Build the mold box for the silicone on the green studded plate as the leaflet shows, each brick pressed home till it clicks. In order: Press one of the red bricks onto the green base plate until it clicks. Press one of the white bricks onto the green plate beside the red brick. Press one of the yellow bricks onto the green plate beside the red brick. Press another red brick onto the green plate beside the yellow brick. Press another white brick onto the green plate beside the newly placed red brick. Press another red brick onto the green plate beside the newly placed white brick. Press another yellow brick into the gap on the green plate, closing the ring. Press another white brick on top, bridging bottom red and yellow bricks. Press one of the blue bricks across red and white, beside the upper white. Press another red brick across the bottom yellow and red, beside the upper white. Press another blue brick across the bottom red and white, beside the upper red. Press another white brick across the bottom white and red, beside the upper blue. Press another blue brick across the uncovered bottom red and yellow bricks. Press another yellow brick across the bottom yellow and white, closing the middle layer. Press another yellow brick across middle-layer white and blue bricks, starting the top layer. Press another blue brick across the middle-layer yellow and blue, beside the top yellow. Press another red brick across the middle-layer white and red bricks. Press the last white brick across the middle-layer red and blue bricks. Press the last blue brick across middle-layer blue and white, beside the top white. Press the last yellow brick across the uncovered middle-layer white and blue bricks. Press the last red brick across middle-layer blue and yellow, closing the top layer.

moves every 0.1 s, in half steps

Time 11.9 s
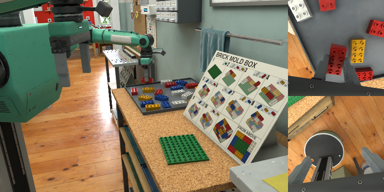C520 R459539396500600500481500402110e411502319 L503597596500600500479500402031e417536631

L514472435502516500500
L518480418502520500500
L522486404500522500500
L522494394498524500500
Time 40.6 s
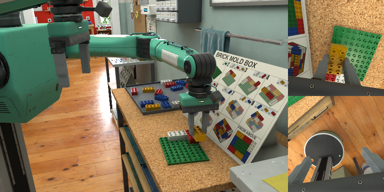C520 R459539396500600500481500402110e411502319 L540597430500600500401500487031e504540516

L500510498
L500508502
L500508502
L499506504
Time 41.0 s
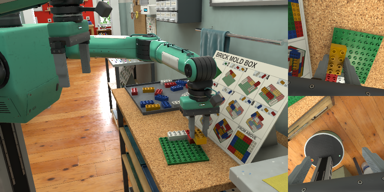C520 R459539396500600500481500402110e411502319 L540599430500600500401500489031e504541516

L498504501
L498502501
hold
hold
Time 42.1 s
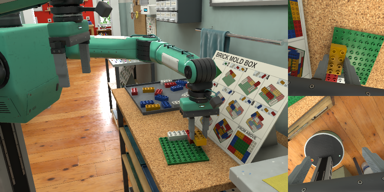C520 R459539396500600500481500402110e411502319 L540600430500600500401500489031e504542516

L498508501
L496520501
L497524503
L499522506
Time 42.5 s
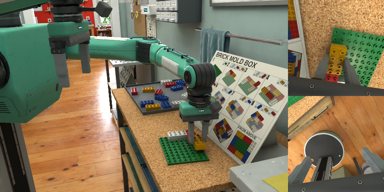C520 R459539396500600500481500402110e411502319 L540604430500600500401500489031e504544516

L499518506
L497516503
L498516501
L498520501e500504492
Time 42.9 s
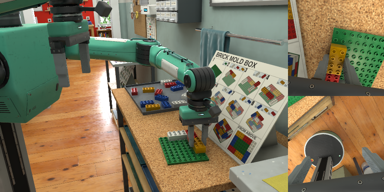C520 R459539396500600500481500402110e411502319 L540607430500600500401500489031e503546516

L498530501e498514491
L498538501e498518491
L498536501e498516493
L498534501e497522495
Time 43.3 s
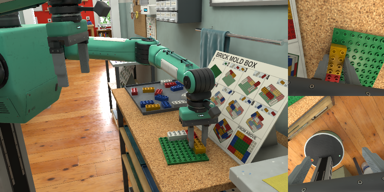C520 R458539396500600500481500402110e411502319 L540608430501600500401501489031e503545515

L498520501e499514498
L498508501
L498504501
hold
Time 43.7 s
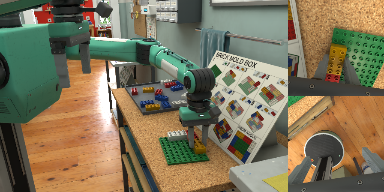C520 R459539396500600500481500402110e411502319 L540608430501600500401501489031e503546516

hold
hold
L498498501500500500500
hold
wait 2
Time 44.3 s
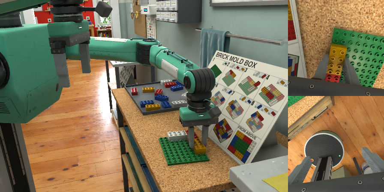C520 R459539396500600500481500402110e411502319 L540608430501600500401501489031e503545516

L499498504500500500514
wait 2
L498498501
hold
L498486501
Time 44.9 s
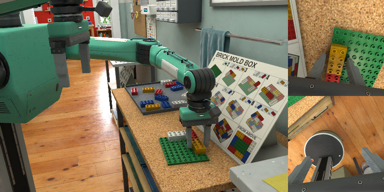C520 R459539396500600500481500402110e411502319 L540608430501600500401501489045e503545516

L497470503
L498454508
L496448516500498502500
L496452534501492502500
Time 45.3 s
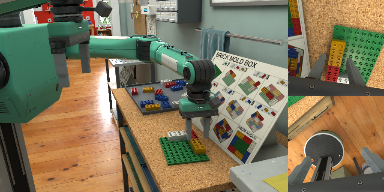C520 R459539396500600500481500402110e411502319 L540601431501600500401501489045e504542518

L493466552500484500500
L492478574500478500500e505488571
Re502502500 L487484592500474500500e503490587
L485490603500474500500e498496600
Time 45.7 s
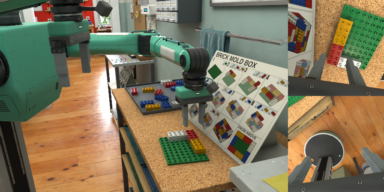C520 R459539396500600500481500402110e411501319 L538594446500600500404500474045e505538533

L481498609500472500500e493502603
L479496610500472502500
L476500614501472502500
L474496613501472502500
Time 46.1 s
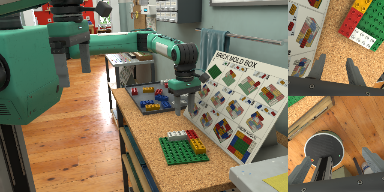C520 R459539396500600500481500402110e411503319 L534594468500600500411500455045e502539556

L472500611500472500500
L470500610500472500500e461500599
L469500610500472502500e455494596
L465498609500472502500
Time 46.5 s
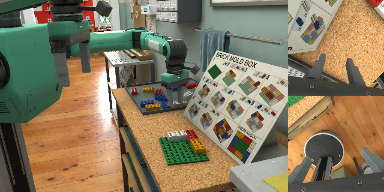C520 R459539396500600500481500402110e411502319 L529594488501600500420500440045e493538578

L461500608501472502500
L459498605502474500500
L459498605502472500500
L457498605500472500500
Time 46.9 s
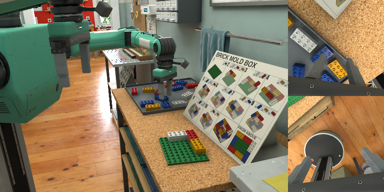C520 R459539396500600500481500402110e411502319 L521594511500600500434500425045e480539598

L454498604500472502500
L452498601500472502500
L450498601502472500500
L446500600502472500500
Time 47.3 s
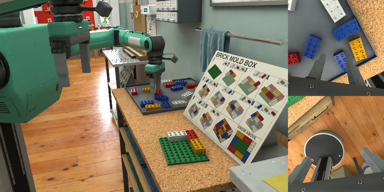C520 R459539396500600500481500402110e411502319 L510594536500600500453500412045e461539614

L445502598500474500500
L445504598500474500500
L443504595500472500500
L443506589501472502500
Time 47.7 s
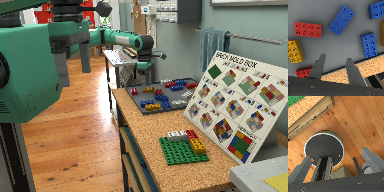C520 R459539396500600500481500402110e411502319 L500595554500600500469500405045e437538626

L445508581501472502500
L450510570500472500500
L456510561500472500500
L465508549500474500500e438498509
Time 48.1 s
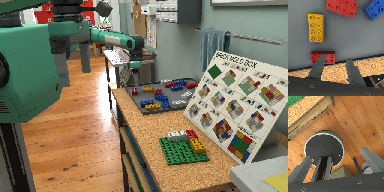C520 R459539396500600500481500402110e411502319 L488597572500600500492500400045e417535631

L472508536502476500500e455500505
L482506524502482500500e472502503
L488504514500488500500
L494500507
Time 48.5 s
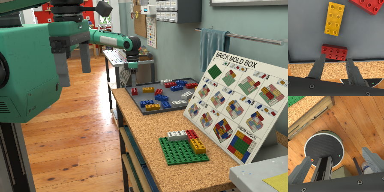C520 R459539396500600500481500402110e411502319 L484599578500600500505500400045e409535631

L496498501
hold
hold
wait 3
L499500496
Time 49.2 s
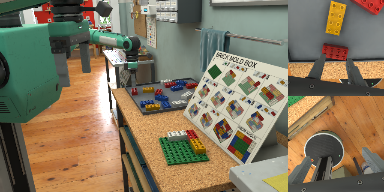C520 R459539396500600500481500402110e411502319 L484599578500600500506500400045e408535631

hold
L499498498
hold
hold
L497502503500500500532
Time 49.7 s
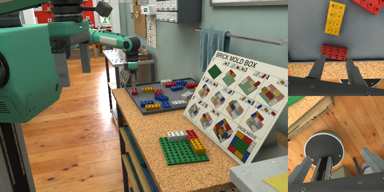C520 R459539396500600500481500402110e411502319 L484599577500600500506500400045e409535631

L498504508
L498506508
L499506504
L498514500
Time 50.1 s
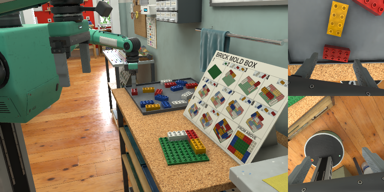C520 R459539396500600500481500402110e411502319 L484601579500600500506500400077e408535631

L499520498
L498526500
L498526500
L496522499
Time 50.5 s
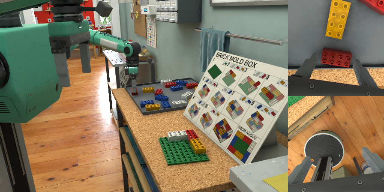C520 R459539396500600500481500402110e411502319 L484607579500600500506500400077e409535631

L498516500
L498508500
hold
hold
hold
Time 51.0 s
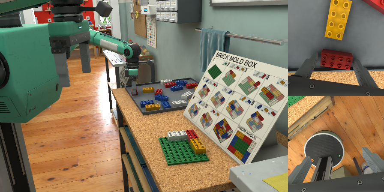C520 R459539396500600500481500402110e411502319 L484609579500600500506500400077e410535631

L498498500500500500460
L498498500500500500460
L498498500500500500460
L498498500500500498490
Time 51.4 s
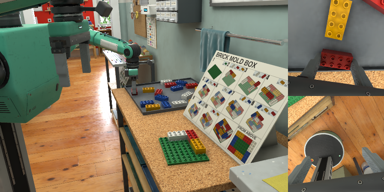C520 R459539396500600500481500402110e411502319 L484609579500600500506500400063e410535631

L499488498500500498490
L499470498500500500490
L501454496
L504446491
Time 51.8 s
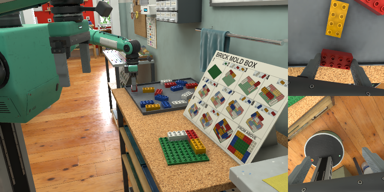C520 R459539396500600500481500402110e411502319 L484602578500600500506500400063e409535631

L514450479500506500500
L524462461502514500500
L535474443502518500500
L544482424500522500500
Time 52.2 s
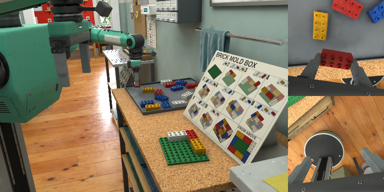C520 R459539396500600500481500402110e411502319 L490595569500600501496501400063e418536630

L548488413498526500500
L551494403498526500500
L552498400500526500500e624506459
L550498399500526498500e622502448
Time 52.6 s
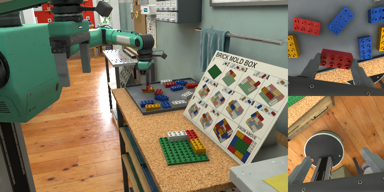C520 R459539396500600500481500402110e411502319 L502594549499600500477500403063e443538624

L548498397500526498500
L546498396499526498500
L545498396498526500500
L543500395500526500500
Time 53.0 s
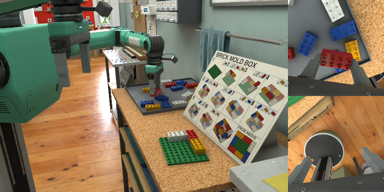C520 R459539396500600500481500402110e411502319 L512594527499600500459500409063e466539611

L541500395500528500500e593498418
L539498392499526498500
L537496392499526498500
L535498393500526498500
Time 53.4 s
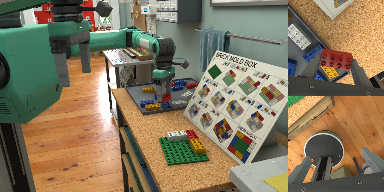C520 R459539396500600500481500402110e411502319 L520594504500600500442500419063e484539593

L533498393500526500500
L531498390498526500500
L530498390498526500500e550500399
L527498391499526498500e545494394
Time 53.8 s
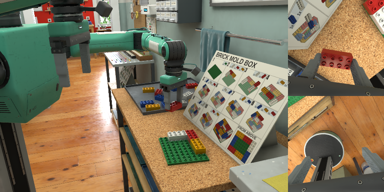C520 R459539396500600500481500402110e411502319 L527594483499600500429500430063e497540571

L525498391499526498500
L524500388499526498500
L522496388499526498500
L519498389500526498500
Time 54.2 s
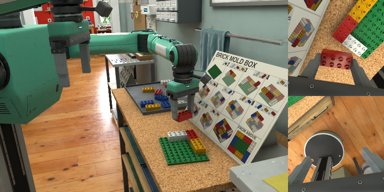C520 R459539396500600500481500402110e411502319 L532594457500600500416500446063e504539548

L517498389498526500500e511496383
Re504498501 L515498388498526500500
L512500394499526498500
L510504403499526498500e491504395
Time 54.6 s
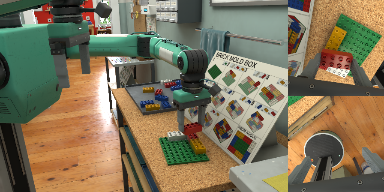C520 R459539396500600500481500402110e411502319 L536595433500600500407500464063e505540524

L508498418499526498500e488496406
L506502435499526498500e487502420
Re504508501 L504508451498526500500e486506439
L503506464498522500500
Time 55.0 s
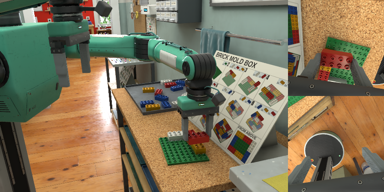C520 R459539396500600500481500402110e411501319 L537596420500600500402500482063e502539508

L501512478500516500500
L501508488500510498500
L499510496500506498500
L498510501
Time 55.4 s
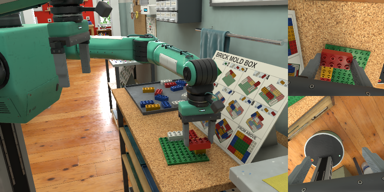C520 R459539396500600500481500402110e411502319 L537598417500600501401500489063e501540503

L498510501
L500508502
L500504502
L497502503
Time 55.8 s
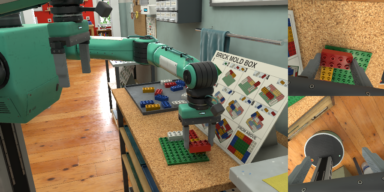C520 R459539396500600500481500402110e411502319 L537600417500600501401500489063e501541503

L497500503
hold
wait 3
L499498506
hold
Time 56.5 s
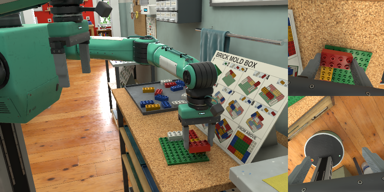C520 R459539396500600500481500402110e411502319 L537600417500600501401501488063e501542503

hold
hold
L496508501500500502500
L496518501
L497524503
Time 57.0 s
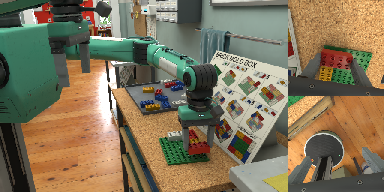C520 R459539396500600500481500402110e411502319 L537602417499600500401499489063e501543503

L499520506
L499518506
L497516503
L497518503
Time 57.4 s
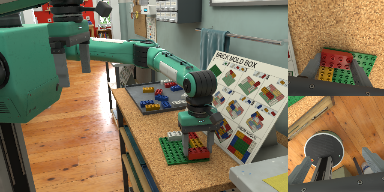C520 R459539396500600500481500402110e411502319 L537607418499600500401499489063e501546504

L498520501
L499530504
L499538504
hold
